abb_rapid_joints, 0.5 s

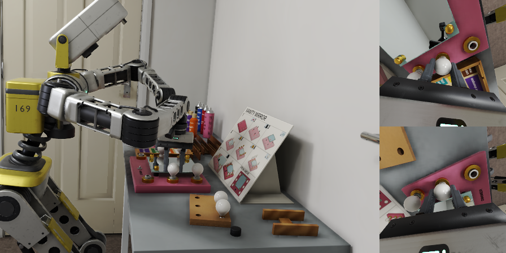R joints 80 45 -79 112 -95 96 166, 408 -163 72, 0 0 -100, -98 18 0, 37. L joints 107 31 -111 108 -79 74 -58, 404 98 72, 0 0 -100, -75 67 0, 37. Torso joints 311. Base. Camera 205 -1303 430, 21 96 -18, 98 -19 8
T_ROB_R: MoveAbsJ [80.4,44.5,-79.1,111.6,-94.8,96.4,166.5], vmax, fine, tool0;
T_ROB_R: g_MoveTo 36.9;
T_ROB_L: MoveAbsJ [107.4,30.9,-111.4,108.4,-79.1,74.0,-58.5], vmax, fine, tool0;
T_ROB_L: g_MoveTo 36.5;
Set_torso [310.9];
Set_base [0.0,0.0,0.0];

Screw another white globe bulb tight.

T_ROB_R: MoveAbsJ [80.3,45.0,-79.0,111.9,-94.8,96.3,167.4], vmax, fine, tool0;
T_ROB_R: g_MoveTo 53.3;
T_ROB_L: MoveAbsJ [107.4,30.9,-111.4,108.4,-79.2,74.0,-59.1], vmax, fine, tool0;
T_ROB_L: g_MoveTo 55.9;
Set_base [0.2,-0.1,0.0];
